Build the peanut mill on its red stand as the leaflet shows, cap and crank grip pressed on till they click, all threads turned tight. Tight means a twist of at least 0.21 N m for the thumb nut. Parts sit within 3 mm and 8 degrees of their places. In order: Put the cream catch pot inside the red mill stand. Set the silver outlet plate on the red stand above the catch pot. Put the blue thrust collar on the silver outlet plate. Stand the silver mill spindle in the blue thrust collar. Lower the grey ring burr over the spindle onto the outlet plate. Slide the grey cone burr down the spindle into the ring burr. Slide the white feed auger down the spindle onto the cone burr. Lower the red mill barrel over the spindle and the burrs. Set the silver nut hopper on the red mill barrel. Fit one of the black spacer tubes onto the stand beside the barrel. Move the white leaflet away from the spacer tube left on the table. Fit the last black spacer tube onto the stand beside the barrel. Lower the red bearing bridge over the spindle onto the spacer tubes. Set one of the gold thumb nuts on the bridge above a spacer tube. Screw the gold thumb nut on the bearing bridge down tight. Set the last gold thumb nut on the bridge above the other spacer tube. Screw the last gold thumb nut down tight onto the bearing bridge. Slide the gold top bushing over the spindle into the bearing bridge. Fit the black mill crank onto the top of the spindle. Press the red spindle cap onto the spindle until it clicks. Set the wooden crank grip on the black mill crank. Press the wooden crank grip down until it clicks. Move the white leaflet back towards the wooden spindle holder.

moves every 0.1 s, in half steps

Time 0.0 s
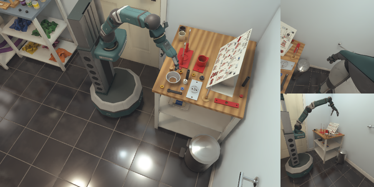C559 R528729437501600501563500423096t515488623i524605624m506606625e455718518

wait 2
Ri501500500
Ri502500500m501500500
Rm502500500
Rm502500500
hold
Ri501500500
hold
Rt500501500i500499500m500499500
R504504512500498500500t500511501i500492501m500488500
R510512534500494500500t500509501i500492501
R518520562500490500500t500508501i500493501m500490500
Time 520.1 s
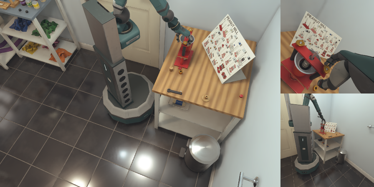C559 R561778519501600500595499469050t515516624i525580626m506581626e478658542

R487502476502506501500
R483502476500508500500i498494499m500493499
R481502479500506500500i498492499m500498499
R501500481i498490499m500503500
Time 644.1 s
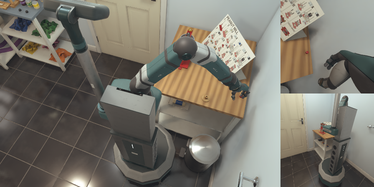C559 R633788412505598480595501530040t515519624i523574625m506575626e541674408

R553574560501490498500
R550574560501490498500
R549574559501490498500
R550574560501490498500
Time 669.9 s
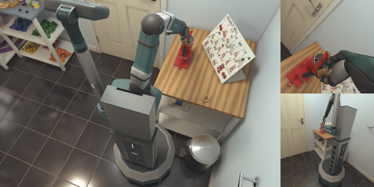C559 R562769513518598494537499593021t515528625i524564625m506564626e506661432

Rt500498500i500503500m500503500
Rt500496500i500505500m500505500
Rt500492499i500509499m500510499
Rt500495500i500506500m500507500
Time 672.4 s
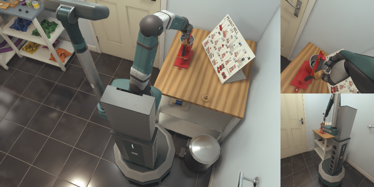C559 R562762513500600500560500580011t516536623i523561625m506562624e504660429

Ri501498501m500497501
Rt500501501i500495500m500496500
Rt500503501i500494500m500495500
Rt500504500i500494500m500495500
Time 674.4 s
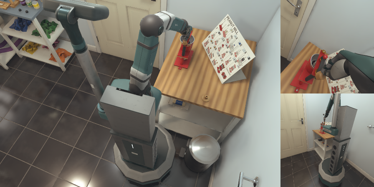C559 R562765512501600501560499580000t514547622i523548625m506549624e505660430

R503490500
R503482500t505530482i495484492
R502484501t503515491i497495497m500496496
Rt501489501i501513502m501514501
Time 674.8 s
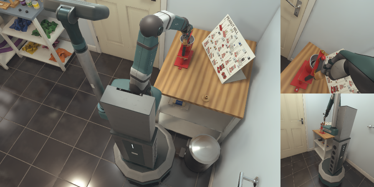C559 R562762512500600500560500580000t515549622i523548625m505549623e504660429

Rt501473503i502522501m501523502
Rt500471504i501520501
Ri499516500m500514501
Rm500506500
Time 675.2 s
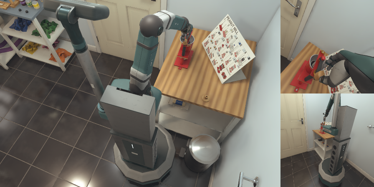C559 R562762513500600500560500580033t515523625i525570626m506572625e504660429

hold
hold
Ri500501500
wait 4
R500502500
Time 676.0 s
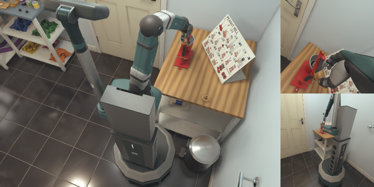C559 R562762513500600500560500580040t515520625i524574626m506574625e504660429

R501514498
R501528498
R500536500
R500534500
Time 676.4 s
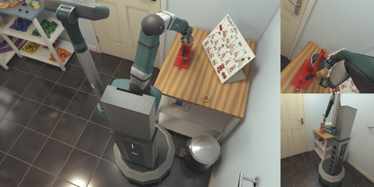C559 R563768513500600500560500580040t515520625i524574626m506575625e506661431

R500522500
hold
hold
Rt500506500i500494500m500495500
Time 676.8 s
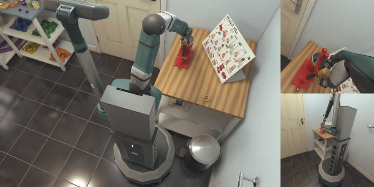C559 R563770513500600500560500580040t515520625i524574626m506574625e507661433

hold
Rt500506500i500494500m500495500
Rt500506500i500494500m500495500
Rt500506500i500494500m500495500
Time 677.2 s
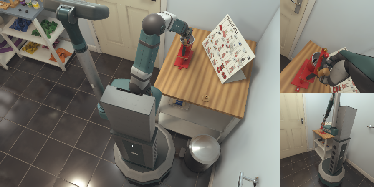C559 R563770513500600500560500580025t515527625i524566626m506568625e507661433

Rt500506500i500494500m500495500
Rt500500499i500499500m500498500
Rt501507498i499497499m500498499
Rt501513496i499494498m500495498
Rt501518495i499492497m500493497
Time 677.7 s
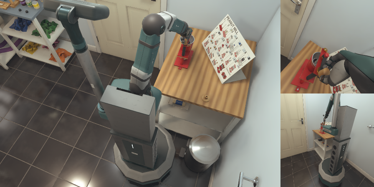C559 R563770513500600500560500580021t515529624i524564626m506566625e507661433

hold
Ri499492497
hold
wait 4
R500490500
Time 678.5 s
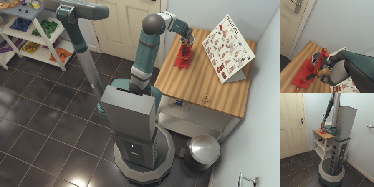C559 R563770513500600500560500580020t515530624i524563625m506565625e507661433

R500480500
R500482500
R498492499
Rm499491497
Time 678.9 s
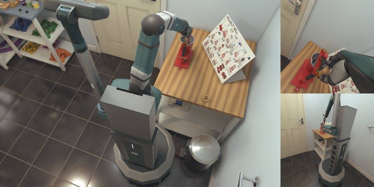C559 R563767513500600500560500580019t515531624i525564625m506566625e506661431

hold
hold
R497510500
R494518501
R494516501
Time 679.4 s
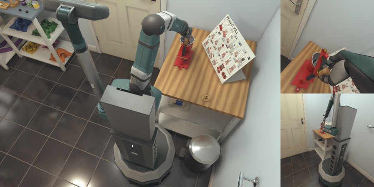C559 R562769513500600500560500580019t515531624i524563625m506566626e507661432

hold
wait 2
Rt501507498i499496499m500496498
Rt500501500i500500501m500499500
Rt500498500i500502500m500502500
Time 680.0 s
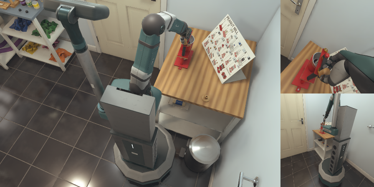C559 R562770513500600500560500580021t515529624i524564625m505566625e507661432

Rt500496500i500504500m500504500
Rt500490500i500510500m500510500
Rt500490500i500510500
Rt500494500i499506500m501504500
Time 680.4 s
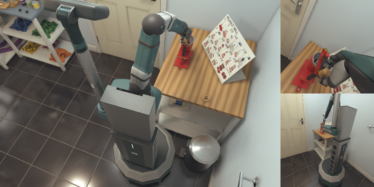C559 R562770513500600500560500580034t515523625i525570625m505573625e507661433

hold
hold
hold
R500490500
R500472500
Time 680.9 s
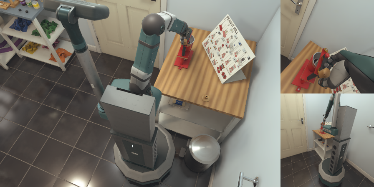C559 R562769513500600500560500580041t515519625i524574625m506575625e507661432

R500460500
R500456500
R500466500
hold
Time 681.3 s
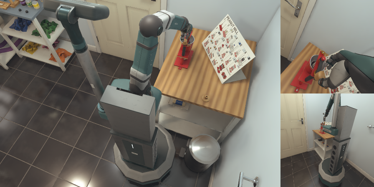C559 R562761513500600500560500580040t515519625i524574625m506575625e504660429

R500496500
hold
hold
R522502503502506501500t500498500i500503500m500502500
R545502505505514503500
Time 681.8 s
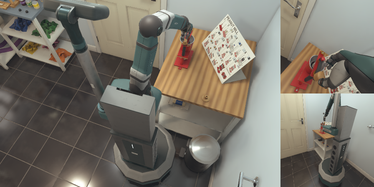C559 R563761513500600500561500579041t515519625i524575625m506575625e504660429

R572504509507522505500i500502500
R588506511508526506500
R601506513510530507500
R608508513511530505500
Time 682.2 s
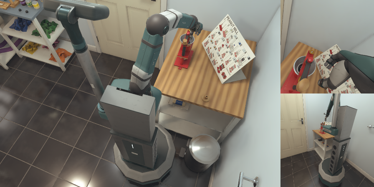C559 R579762516496600506574499567044t515517625i524577625m506577625e513664434

R611508513513530506500
R610506511514530505500
R610506511514528505500
R611506510512528504500
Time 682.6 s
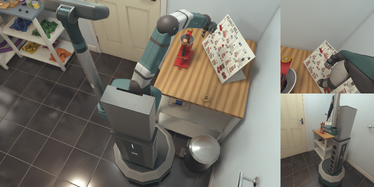C559 R601763519493599516586498551044t515517625i524577625m506577625e524671441

R612508511514528505500
R610508511514526505500
R610506511514526505500
R610506511514524505500
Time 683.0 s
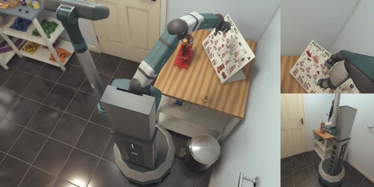C559 R623764522493597525594498533045t515517625i524577625m506577625e537682445

R610506511514524505500
R608508513515524503500
R604508512513522502500
R596506509513520502500
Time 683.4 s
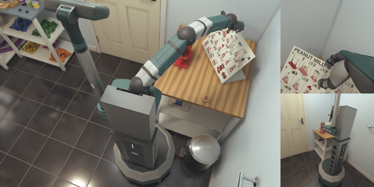C559 R645766525494594535599500517045t515517625i524577625m506577625e549699450

R577504508510516503500
R557504506509512501500
R532506503
R512508501
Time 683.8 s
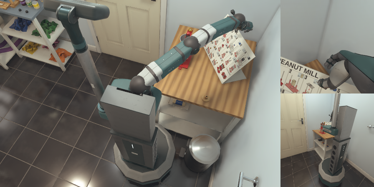C559 R657767527496592540600501508045t515517625i524577625m506577625e557717452

R500508500
R500506500
hold
hold
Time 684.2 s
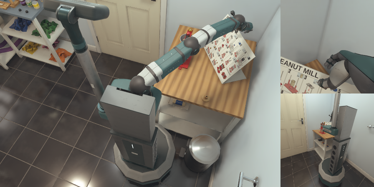C559 R658768527496591540600500508045t515517625i524577625m506577625e557718452

R500500500
hold
R500504500
R500518500
R500534500
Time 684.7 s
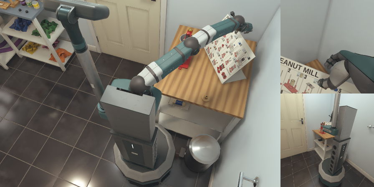C559 R658770527497591540600500508045t515517625i524577625m506577625e557718452

R500542500
R500538500
R500524500
hold
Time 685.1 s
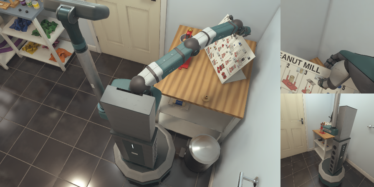C559 R658777527497591540600500508045t515517625i524577625m506577625e557720452

R500500500
Rt501506500i500495500m500495500
hold
Rm500495500
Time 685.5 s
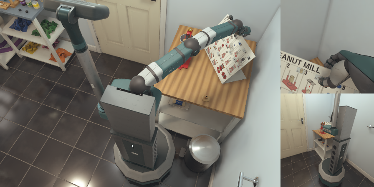C559 R658777527497591540600500508036t515522625i524572625m506573625e557720452

Rt500505500i500496500m500495500
Rt500504500i500496500m500495500
Rt500504500i500496500m500495500
Rt500505500i500496500m500495500
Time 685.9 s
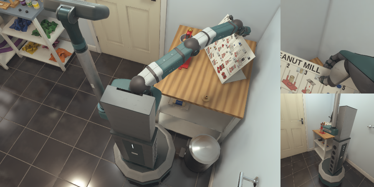C559 R658777527497591540600500508026t515526625i524568625m506567625e557720452

Rt500505500i500496500m500495500
Rt500505500i500496500m500495500
Rt500505500i500496500m500494500
Rt500505500i500496500m500494500
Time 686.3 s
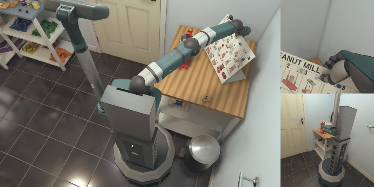C559 R658777527497591540600500508014t516532625i524563625m506560626e557720452

Rt499505500i500496500m500494500
Rt499505500i500495500m500494500
Rt500505500i500495500m500494500
Rt500505500i500495500m500495500
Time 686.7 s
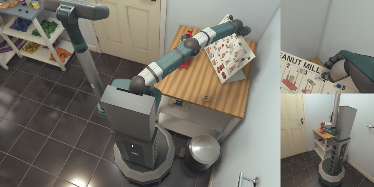C559 R658777527497591540600500508003t515537625i524558625m507554626e557720452

Rt500501499i500495500m500499499
Rt500502499i500498500m500497499
Rt501510497i499497498m499494497
Rt502518494i498494497m499491496
Rt502523491i498491496m499489494
Rt502521492
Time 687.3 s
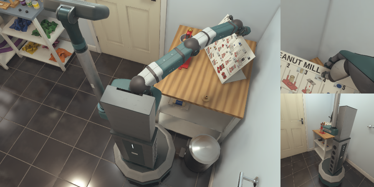C559 R658777527496592540600500508000t515540624i523556625m507553626e557720452

hold
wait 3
R501496498
hold
hold
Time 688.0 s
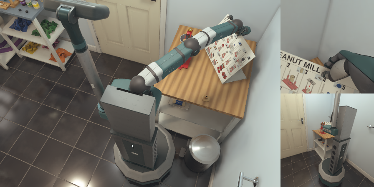C559 R658777527496592540600500508000t515541624i524556625m507553626e557720452

hold
R482486494
R463476491
R445468488501498498500
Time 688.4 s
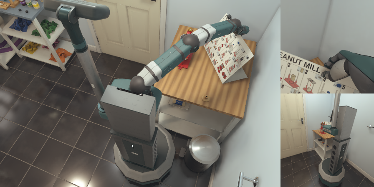C559 R653774526496591541600500509000t515541624i524555625m507553626e555712451

R440470484500496500500
R437472485
R439474486499496502500
R448472490
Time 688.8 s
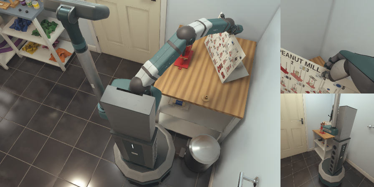C559 R640768523496591541599500511000t515540624i523554624m507553626e547694448

R461470492
R479480495500498500500
R491490499
hold
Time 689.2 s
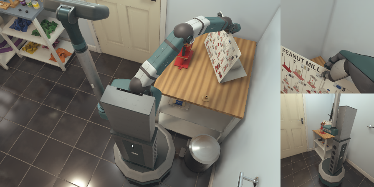C559 R636765522495591541599500512000t515540624i523554624m507552625e543689446

R502498501499500502500
hold
hold
R498474499
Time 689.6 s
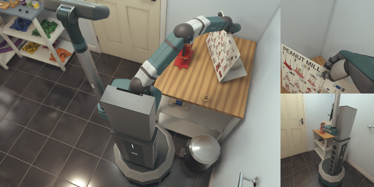C559 R637765523495591540599500512000t515540624i523554624m507552625e543689446

R498446499i499494498
R498416499
R496400499
R496388499
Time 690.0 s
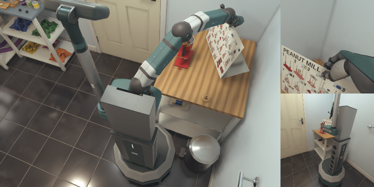C559 R636748523495591540599500512000t515540624i524555625m507552625e540685444

R493386500
R490386500500498500500
R488386504
R483386503500498500500
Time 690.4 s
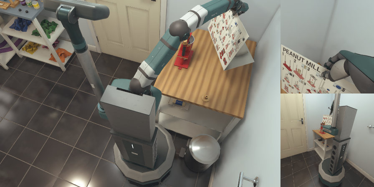C559 R634725523495591540599500513000t515540624i524554625m507552625e537681443

R479388502500498500500
R472388502500496500500
R462392505500496500500
R447402506500494500500
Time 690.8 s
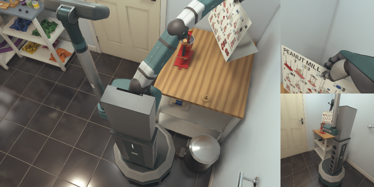C559 R628703523494591540599500515000t515540624i524554625m507552625e535679442

R429416506500492500500
R410442510500490500500
R396464512499488502500
R389480512499486502500
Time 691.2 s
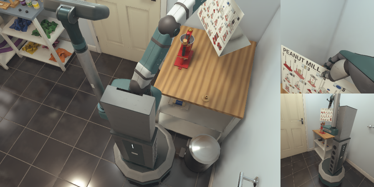C559 R609692525491591540597500523000t515540624i524554625m507552625e524670439

R388486513500484500500
R386486512500484500500
R386486512499484502500
R388486513499484502500
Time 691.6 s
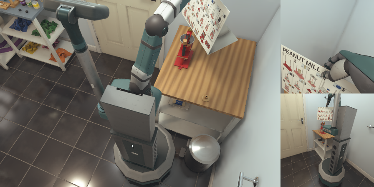C559 R586690527487591538594500533000t515540624i524554625m507552625e510662431

R388486513499482502500
R386486512500482500500
R386488512500480500500
R385492514499480502500
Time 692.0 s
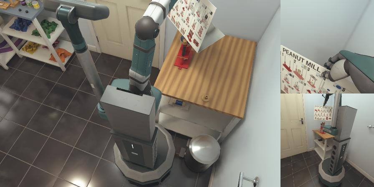C559 R564688530482591536589499545000t515540624i524554625m507552625e500658424

R386494512499480502500
R384496511499478502500
R383498510500478500500
R383504510499478502500
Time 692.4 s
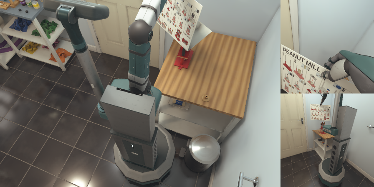C559 R540688531477591533581499558000t515540624i524554625m507552625e493656417

R384510508499478502500
R385516507500476500500
R386520505500476500500
R387528503499476502500
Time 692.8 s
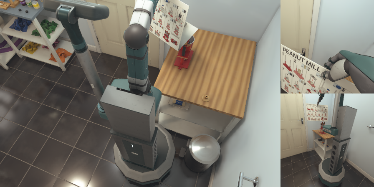C559 R518692532472592529571500571000t515540624i524554625m507552625e489655411

R390536500499478502500
R395548496500478503500
R400556493502478501500
R405566489500480500500
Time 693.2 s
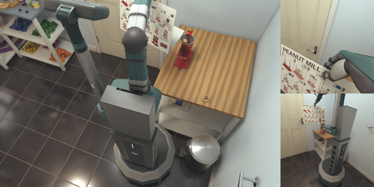C559 R498702531468592524559500581000t515540624i524554625m507552625e488655406

R410570488499480502500
R412574486499480502500
R413574488500480500500
R413576488502480501500
